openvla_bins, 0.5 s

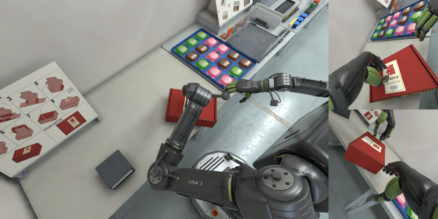R 359 -62 879, -25 40 88, -93 -36 -10, 83, tips 15 -2 124, 21 96 125, 4 96 126, -12 96 121, -27 97 106. L 139 -47 810, -1 46 89, -1 89 -46, 21, tips 15 -29 124, 21 -65 125, 4 -65 126, -12 -65 121, -28 -67 109. Base. Camera 1597, 0 -48 -87

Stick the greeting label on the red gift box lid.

113 177 124 129 113 112 222 128 128 128 128 128 128 128 128 128 128 128 128 128 128 128 132 141 154 125 129 129 56 128 128 128 128 128 128 128 128 128 128 128 128 128 128 128 128 128 128
